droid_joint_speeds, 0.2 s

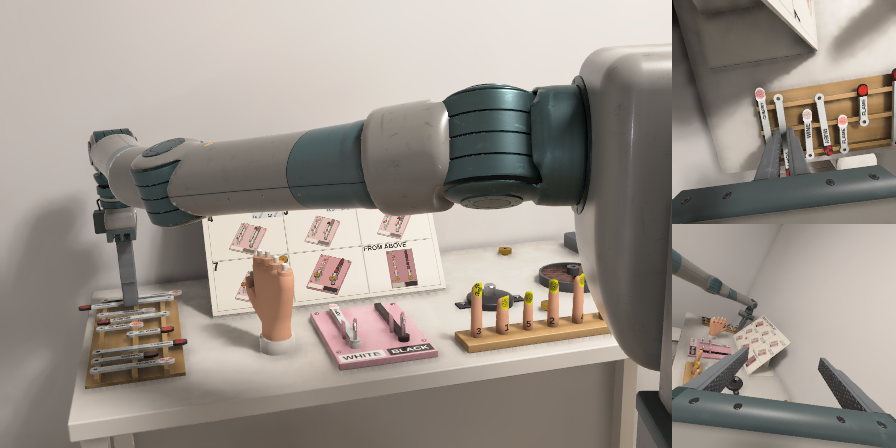R joints 36 25 -4 130 -94 70 -33, 546 -79 343, 35 94 -7, 87 -29 40, 128. L joints 64 67 -52 41 74 -91 79, 528 820 30, 0 0 -100, -95 -32 0, 11. Torso joints 623. Camera -738 311 498, 96 11 -26, 10 -99 -4

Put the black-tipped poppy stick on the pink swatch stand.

[0.00, 0.00, 0.00, 0.00, 0.00, 0.00, 0.00, 0.00, 0.14, 0.02, 0.01, 0.02, -0.07, -0.14, 0.00, 1.00, 0.000]
